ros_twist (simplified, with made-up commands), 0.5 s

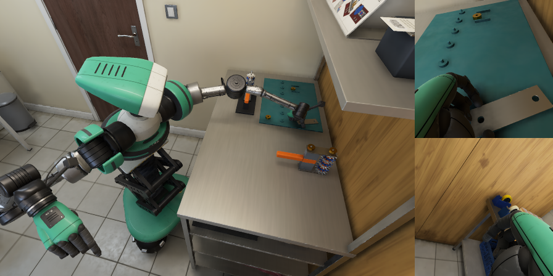R 413 -405 252, 31 1 -95, 95 0 31, 39, tips 15 10 125, 16 84 126, 7 44 74, -10 40 66, -21 39 59. L 600 666 7, 30 27 -92, 70 -72 2, 22, tips 17 -21 107, 17 -71 108, 6 -45 63, -10 -43 56, -22 -42 51. Base. Camera 761 -367 815, -44 54 -71, 78 62 -1

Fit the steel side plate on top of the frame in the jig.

right_twist: {linear: {x: 0.000, y: 0.000, z: 0.000}, angular: {x: 0.00, y: 0.00, z: 0.00}}
right_gripper: {position: 0.040}
right_thumb: {thumb_x: 0.000, thumb_y: 0.000, thumb_z: 0.000}
right_index: {index_x: 0.000, index_y: 0.000, index_z: 0.000}
right_middle: {middle_x: 0.000, middle_y: 0.000, middle_z: 0.000}
right_ring: {ring_x: 0.000, ring_y: 0.000, ring_z: 0.000}
right_little: {little_x: 0.000, little_y: 0.000, little_z: 0.000}
left_twist: {linear: {x: -0.027, y: 0.007, z: 0.002}, angular: {x: 0.01, y: 0.00, z: -0.47}}
left_gripper: {position: 0.007}
left_thumb: {thumb_x: -0.001, thumb_y: -0.002, thumb_z: 0.000}
left_index: {index_x: -0.002, index_y: 0.002, index_z: 0.000}
left_middle: {middle_x: 0.000, middle_y: 0.000, middle_z: 0.000}
left_ring: {ring_x: 0.000, ring_y: 0.000, ring_z: 0.000}
left_little: {little_x: 0.000, little_y: 0.000, little_z: 0.000}
cmd_vel: {linear: {x: 0.000, y: 0.000}, angular: {z: 0.000}}
